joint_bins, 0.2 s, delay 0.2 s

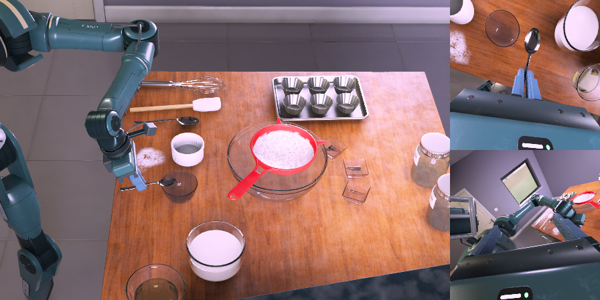R joints 62 24 -12 102 -56 84 -4, 382 -78 491, -26 96 -7, 91 22 -35, 110. L joints 89 43 -92 104 -109 95 115, 495 226 144, 21 26 -94, 80 -59 2, 6. Torso joints 494. Camera 1490 -530 1442, -50 52 -69, 72 70 1

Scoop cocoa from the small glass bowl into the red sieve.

128 128 128 128 128 128 128 255 120 145 139 119 157 118 113 0 128
